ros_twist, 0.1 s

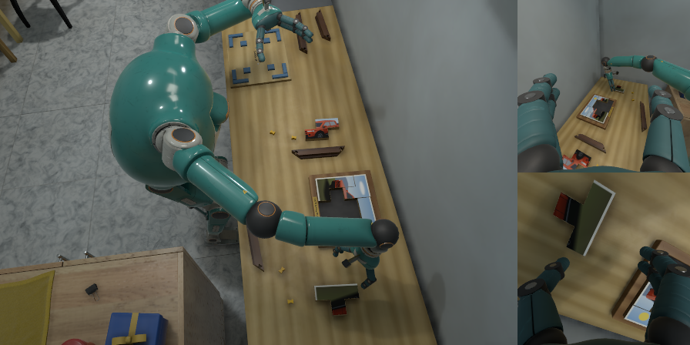R 511 -564 85, -22 -9 -97, -45 89 2, 101, tips 0 -60 146, 12 59 147, -12 59 146. L 389 -26 471, 34 -93 -15, -94 -34 -6, 126, tips 0 75 145, 12 -74 147, -12 -74 147. Base. Camera 283 -833 1228, -1 48 -87, 99 -10 -7

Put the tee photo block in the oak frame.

right_twist: {linear: {x: -0.082, y: -0.122, z: -0.017}, angular: {x: 0.11, y: -0.38, z: -0.94}}
right_gripper: {position: 0.102}
right_thumb: {thumb_x: 0.000, thumb_y: 0.000, thumb_z: 0.000}
right_index: {index_x: 0.000, index_y: 0.000, index_z: 0.000}
right_middle: {middle_x: 0.000, middle_y: 0.000, middle_z: 0.000}
left_twist: {linear: {x: 0.000, y: 0.000, z: 0.000}, angular: {x: 0.00, y: 0.00, z: 0.00}}
left_gripper: {position: 0.126}
left_thumb: {thumb_x: 0.000, thumb_y: 0.000, thumb_z: 0.000}
left_index: {index_x: 0.000, index_y: 0.000, index_z: 0.000}
left_middle: {middle_x: 0.000, middle_y: 0.000, middle_z: 0.000}
cmd_vel: {linear: {x: 0.000, y: 0.000}, angular: {z: 0.00}}
